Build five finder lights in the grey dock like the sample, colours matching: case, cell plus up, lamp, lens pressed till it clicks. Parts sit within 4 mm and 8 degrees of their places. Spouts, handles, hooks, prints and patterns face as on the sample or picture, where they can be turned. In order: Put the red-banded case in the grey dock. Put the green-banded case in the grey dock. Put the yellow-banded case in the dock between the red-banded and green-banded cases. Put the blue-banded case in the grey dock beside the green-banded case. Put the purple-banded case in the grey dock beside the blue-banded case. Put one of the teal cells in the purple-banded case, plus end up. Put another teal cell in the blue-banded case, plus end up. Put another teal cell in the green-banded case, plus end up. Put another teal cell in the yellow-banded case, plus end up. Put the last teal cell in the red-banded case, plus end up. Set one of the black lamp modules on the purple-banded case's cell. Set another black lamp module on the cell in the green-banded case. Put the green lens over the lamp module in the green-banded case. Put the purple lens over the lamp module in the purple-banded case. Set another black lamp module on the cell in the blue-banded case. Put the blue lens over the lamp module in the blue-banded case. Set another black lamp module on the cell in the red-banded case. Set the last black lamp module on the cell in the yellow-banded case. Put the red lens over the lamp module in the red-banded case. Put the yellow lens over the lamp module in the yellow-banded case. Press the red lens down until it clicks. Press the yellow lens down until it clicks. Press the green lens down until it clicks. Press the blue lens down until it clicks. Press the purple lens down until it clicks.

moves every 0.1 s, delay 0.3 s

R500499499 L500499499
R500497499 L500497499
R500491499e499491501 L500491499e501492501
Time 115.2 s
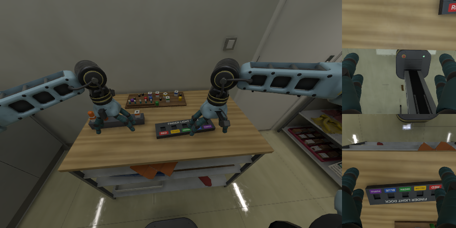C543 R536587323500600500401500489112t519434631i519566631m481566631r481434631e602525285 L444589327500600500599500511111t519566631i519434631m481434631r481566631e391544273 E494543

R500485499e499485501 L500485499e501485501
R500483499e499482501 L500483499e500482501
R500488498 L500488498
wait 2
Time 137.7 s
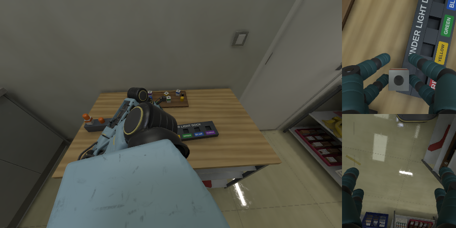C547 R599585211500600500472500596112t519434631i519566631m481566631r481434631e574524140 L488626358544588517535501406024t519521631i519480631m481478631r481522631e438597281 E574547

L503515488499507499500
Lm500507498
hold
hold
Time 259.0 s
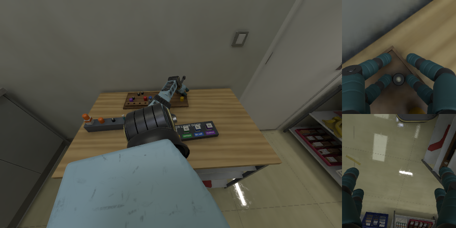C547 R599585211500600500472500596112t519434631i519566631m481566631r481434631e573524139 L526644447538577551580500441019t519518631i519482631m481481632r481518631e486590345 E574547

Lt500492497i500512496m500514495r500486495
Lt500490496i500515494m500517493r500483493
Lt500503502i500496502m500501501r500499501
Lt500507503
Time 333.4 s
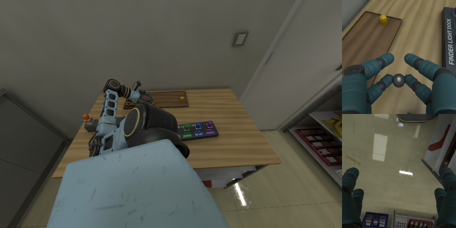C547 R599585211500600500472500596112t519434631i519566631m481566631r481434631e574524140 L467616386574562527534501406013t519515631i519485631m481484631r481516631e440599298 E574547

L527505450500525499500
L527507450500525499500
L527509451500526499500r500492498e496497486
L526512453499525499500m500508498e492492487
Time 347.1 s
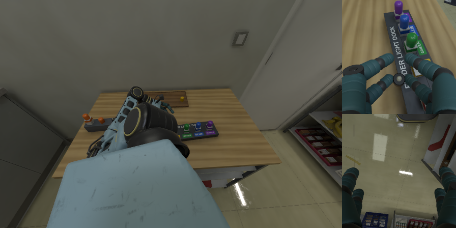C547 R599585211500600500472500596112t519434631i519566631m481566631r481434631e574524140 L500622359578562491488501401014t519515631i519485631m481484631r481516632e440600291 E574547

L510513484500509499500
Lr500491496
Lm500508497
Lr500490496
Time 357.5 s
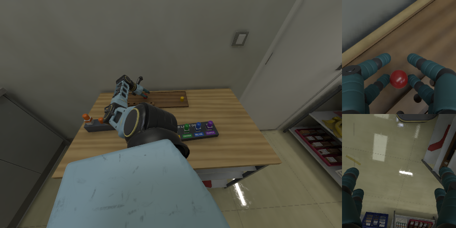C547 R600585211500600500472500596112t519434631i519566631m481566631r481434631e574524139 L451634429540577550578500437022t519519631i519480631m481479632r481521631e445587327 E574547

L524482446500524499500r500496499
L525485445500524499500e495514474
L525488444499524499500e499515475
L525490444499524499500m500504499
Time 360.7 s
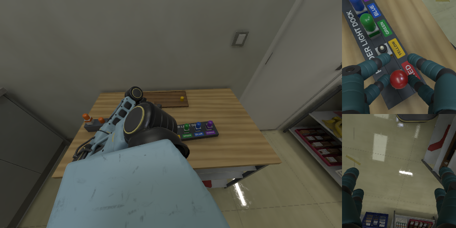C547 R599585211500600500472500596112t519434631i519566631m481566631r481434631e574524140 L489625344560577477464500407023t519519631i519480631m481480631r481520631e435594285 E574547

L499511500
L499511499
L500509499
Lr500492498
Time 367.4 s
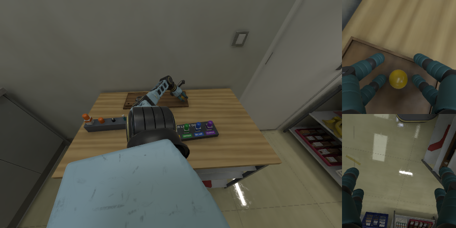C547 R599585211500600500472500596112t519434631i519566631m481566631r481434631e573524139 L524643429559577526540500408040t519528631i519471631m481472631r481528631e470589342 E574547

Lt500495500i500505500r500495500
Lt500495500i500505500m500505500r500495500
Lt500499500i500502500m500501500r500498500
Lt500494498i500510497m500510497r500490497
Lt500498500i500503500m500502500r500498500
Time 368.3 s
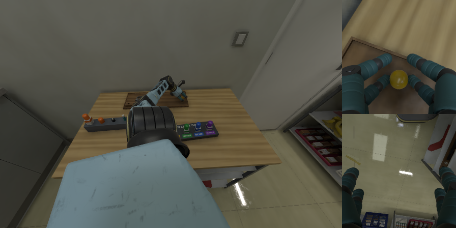C547 R599585211500600500472500596112t519434631i519566631m481566631r481434631e573524139 L524643429559577526540500408020t519519630i519482630m481479631r481521631e470589342 E574547

Lt500507503r500500501
hold
Lr500499500
Lt500501500m500502500
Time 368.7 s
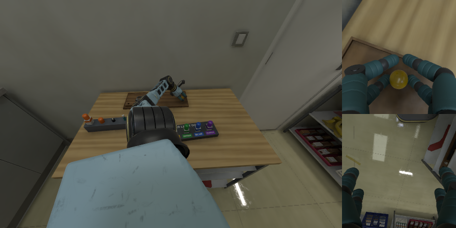C547 R599585211500600500472500596112t519434631i519566631m481566631r481434631e573524139 L524643429559577526540500408009t519515630i519489628m481479631r481520631e470589342 E574547

Lr500498499
L500497499m500503499
L500488499
L499477497500501500500r500497499
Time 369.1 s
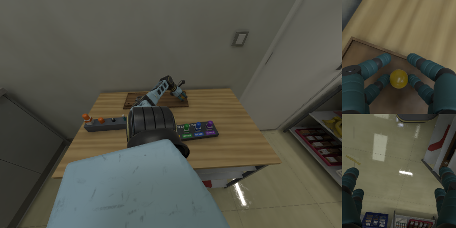C547 R599585211500600500472500596112t519434631i519566631m481566631r481434631e573524139 L524643429559577526540500408022t519519631i519481631m481479632r481521632e470589342 E574547

L497462490500506500500m500503499
L495454479500512500500
L492454464500517500500
L490461451500521500500r500496499
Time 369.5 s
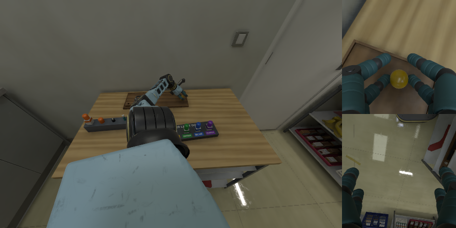C547 R599585211500600500472500596112t519434631i519566631m481566631r481434631e573524139 L524638429559577525540500408022t519519631i519481631m481480631r481521631e469589342 E574547

L488469442500522500500
L486476437500523500500m500504499
L486482435499524499500
L485486434499524500500
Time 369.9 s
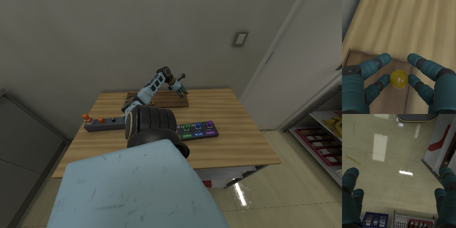C547 R599585211500600500472500596112t519434631i519566631m481566631r481434631e573524139 L522624417562577515522501402022t519520631i519481631m481480631r481521631e461588339 E574547

L485490433499524500500r500495499e477506473
L485492432499524500500e477505472
L485495432499524500500e479504471
L485497432498524499500e481505470
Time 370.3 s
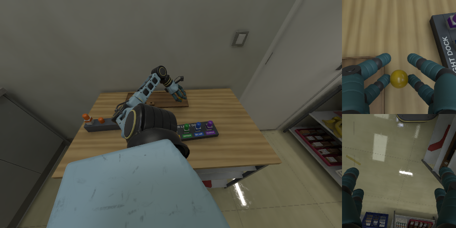C547 R599585211500600500472500596112t519434631i519566631m481566631r481434631e573524139 L518619396564577498496501400022t519520631i519481631m481480631r481521631e452591330 E574547

L485500432498524499500r500495498
L485502432498524500500m500505498
L485506434499523500500
L486509439499522500500
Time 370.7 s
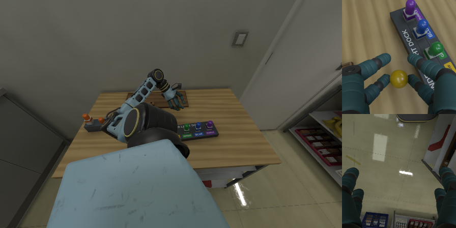C547 R599585211500600500472500596112t519434631i519566631m481566631r481434631e573524140 L514617374561577482471501404022t519520631i519481631m481480631r481520631e445593320 E574547

L489514452499518499500
L492517466499513500500m500505499r500494499
L495513481
L498508491499503500500
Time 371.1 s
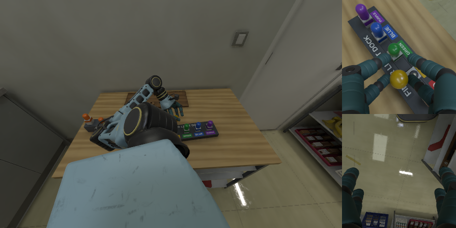C547 R599585211500600500472500596112t519434631i519566631m481566631r481434631e574524140 L509619353554577467448501415022t519520631i519481631m481480631r481520631e439595309 E574547

L499502497
Lm500506499
hold
Lr500494498
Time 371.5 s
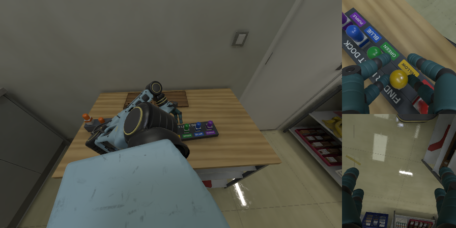C547 R599585211500600500472500596112t519434631i519566631m481566631r481434631e573524140 L508623346552577462441500419022t519520631i519481631m481479631r481520631e438595304 E574547

L499501499
L498502499
L497503500m500507498
hold
L498502500
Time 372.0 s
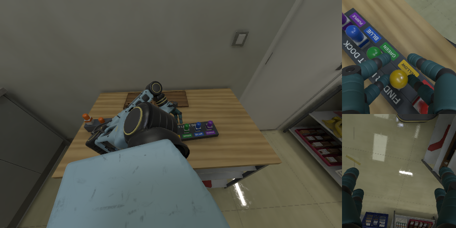C547 R599585211500600500472500596112t519434631i519566631m481566631r481434631e573524140 L508623346552577462441500419022t519520631i519481631m481480631r481520631e438595304 E574547

L499503499
L499505499
L499507499m500507498
L499509499
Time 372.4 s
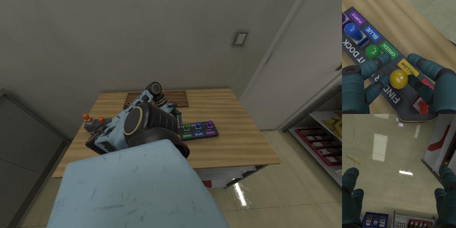C547 R599585211500600500472500596112t519434631i519566631m481566631r481434631e573524140 L507624346552577462441500419022t519520631i519481631m481480631r481520631e438595304 E574547

L500510499
L500511499m500508498
L499511499
L499509499
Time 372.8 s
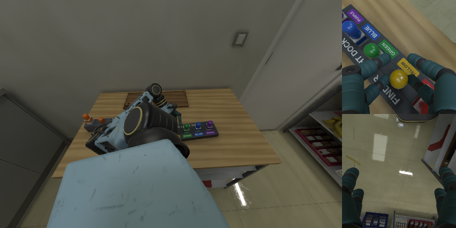C547 R599585211500600500472500596112t519434631i519566631m481566631r481434631e573524140 L507626346552577462441500419022t519520631i519481631m481480631r481520631e438596303 E574547

Lr500493498
Lm500507497
hold
hold
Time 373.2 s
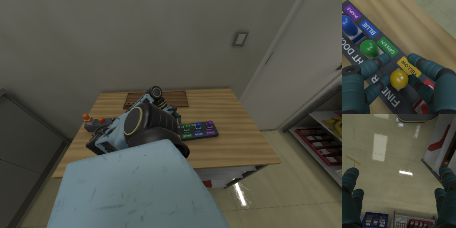C547 R599585211500600500472500596112t519434631i519566631m481566631r481434631e573524140 L507630346552577462441500419022t519520631i519481631m481480631r481520631e438596302 E574547

Lt500509500i500491500m500497499r500503499
Lm500496499r500504499
Lm500495499r500506499
Lm500494500r500506500
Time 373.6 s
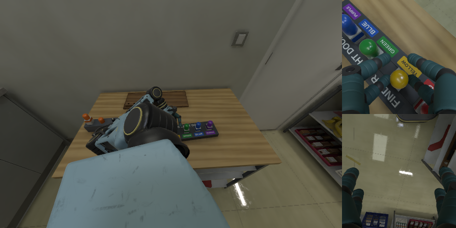C547 R599585211500600500472500596112t519434631i519566631m481566631r481434631e573524140 L507631346552577462441500419022t519520631i519481631m481480631r481520631e438596303 E574547

Lm500495501
Lm500496501r500503501
hold
hold
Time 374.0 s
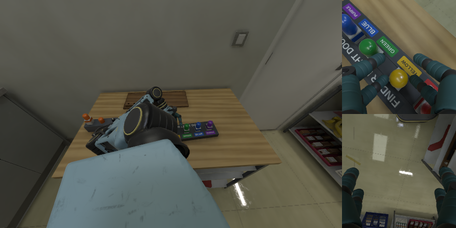C547 R599585211500600500472500596112t519434631i519566631m481566631r481434631e574524140 L507631346552577462441500419039t519528631i519472631m481475630r481525630e438596302 E574547

L499492500
L499484500
L499478500
L499478499
L500485499
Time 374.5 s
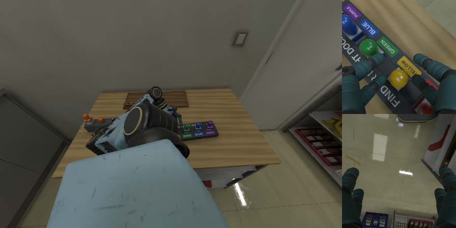C547 R599585211500600500472500596112t519434631i519566631m481566631r481434631e573524140 L507630346552577462441500419040t519528631i519472631m481472631r481529631e438596302 E574547

L500492499
hold
hold
hold
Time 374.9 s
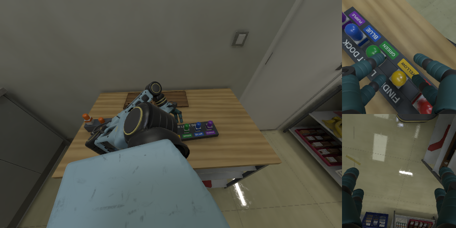C547 R599585211500600500472500596112t519434631i519566631m481566631r481434631e574524140 L507623346552577462441500419040t519528631i519472631m481472631r481529631e438595304 E574547

hold
hold
hold
L499500500
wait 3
L495493498500497500500t500495500i500505500m500504500r500495500
L490488497500493500500
L478488496500487500500t500495500i500505500m500504501r500495500
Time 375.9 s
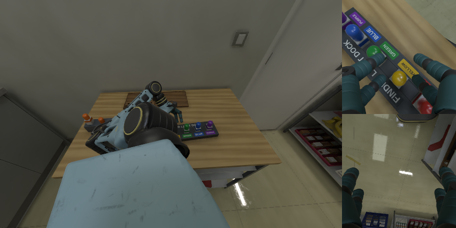C547 R599585211500600500472500596112t519434631i519566631m481566631r481434631e573524140 L507623347552577462441500419040t519528631i519472631m481472631r481529631e438595304 E574547

L468492495500483500500t500495500i500505500m500504500r500495500
L461497494500481500500t500495500i500505500m500504500r500495500
L460500493500481500500t500495500i500505500m500505500r500495500
L468507494500484500500t500495500i500505500m500505500r500495500
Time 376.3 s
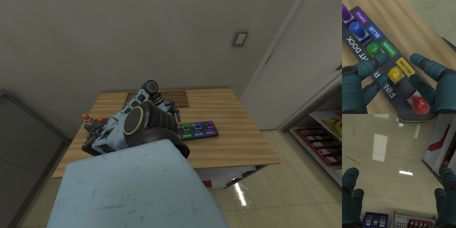C547 R599585211500600500472500596112t519434631i519566631m481566631r481434631e573524140 L503620346555577467449500414030t519523631i519477631m481475631r481524631e436595300 E574547

L479513496500488500500t500495500i500505500m500505500r500495500
L489512498500493500500t500495500i500505500m500505500r500495500
Lt500495500i500505500m500505500r500495500
Lt500495500i500505500m500505500r500495500
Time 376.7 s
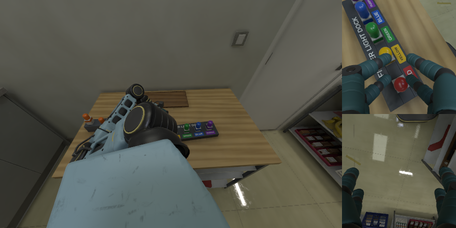C547 R600585211500600500472500596112t519434631i519566631m481566631r481434631e574524140 L491621345561577479467500405018t519517631i519482631m481481631r481518631e434594286 E574547

Lt500495500i500505500m500505500r500495500
L500500500t500495500i500505500m500505500r500495500
Lt500495500i500505500m500505500r500495500
Lt500496500i500505500m500505500r500495500
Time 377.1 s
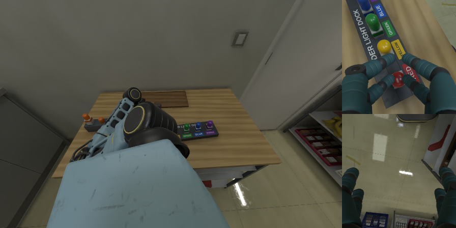C547 R599585211500600500472500596112t519434631i519566631m481566631r481434631e574524140 L490623344562577482472500404006t519511631i519488631m481486631r481512631e435594282 E574547

Lt500497500i500505500m500505500r500495500
L500500500m500505500
Lt500495498i500507497m500505498r500494498
Li500506497r500495498
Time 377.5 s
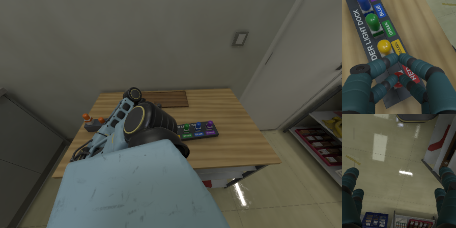C547 R599585211500600500472500596112t519434631i519566631m481566631r481434631e574524140 L490623344562577482471500404000t519506632i519492632m481492631r481507631e435594282 E574547

Lt500496498m500504498
Lt500496498i500506497r500495497
Lt500495498i500507497m500505498r500494497
Lt500496498
L499501500i500506497r500495498
L499502500
L500505500
L500507499
L501509499t500497499
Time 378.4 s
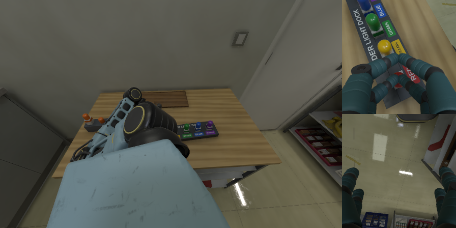C547 R599585211500600500472500596112t519434631i519566631m481566631r481434631e574524140 L490624345562577482471500404000t519505631i519493631m481493631r481506631e435594282 E574547

L501512500i500505498m500504498r500496498
L501512501t500497498
Lt500497498
hold
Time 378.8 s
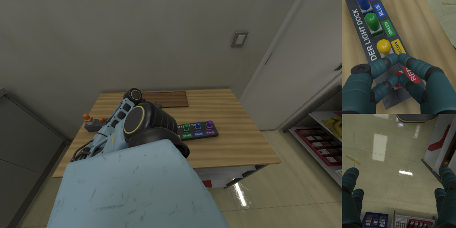C547 R599585211500600500472500596112t519434631i519566631m481566631r481434631e574524141 L490625345562577482471501404000t519505631i519493631m481492631r481505631e435594283 E574547

hold
L499505502t500498499
L499498502
L501491502i500504498
L506484502r500497499
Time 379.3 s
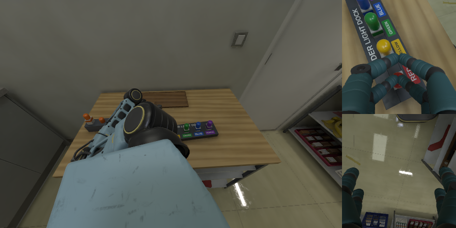C547 R599585212500600500472500596112t519434631i519566631m481566631r481434631e574524141 L490625345561577483471501404000t519506631i519493631m481492630r481505630e435594283 E574547

L518484502
L531488503i500504498
L541495504
L543500505
